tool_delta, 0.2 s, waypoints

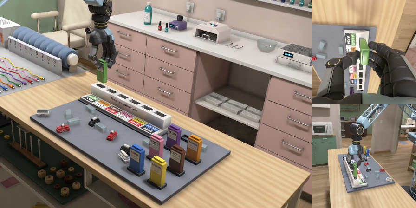R -207 646 1698, 4 100 4, 66 -6 75, 19, tips 0 -21 175, 30 20 178, 0 21 178, -30 20 178. Camera 1692, 3 44 90, 100 -8 0

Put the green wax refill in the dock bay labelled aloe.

R500498503500500499485t500513495i500494498m500491497r500494498
